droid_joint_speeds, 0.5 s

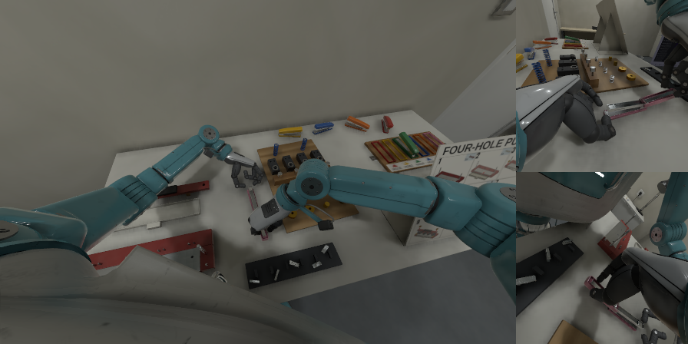R joints 81 15 -98 104 94 -53 -44, 309 59 45, 0 0 -100, -58 82 0, 8, tips 16 30 124, 15 63 126, 7 45 62. L joints 39 30 -29 72 93 -85 -28, 445 155 13, -58 -40 -70, -57 82 0, 14, tips 18 -26 107, 18 -65 108, 6 -45 63. Torso joints 267. Base. Camera 154 24 533, 56 20 -80, 33 -94 0

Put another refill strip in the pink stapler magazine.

[0.11, 0.35, 0.10, 0.13, -0.05, 0.14, 0.35, 0.80, -0.002, -0.013, 0.000, 0.000, 0.014, 0.000, 0.000, -0.004, 0.020, 0.14, 0.11, 0.10, 0.62, 0.13, -0.17, 0.29, 0.83, -0.002, 0.000, -0.002, -0.002, -0.003, -0.001, 0.000, 0.002, 0.020, 0.001, 0.000, 0.000, 0.000]
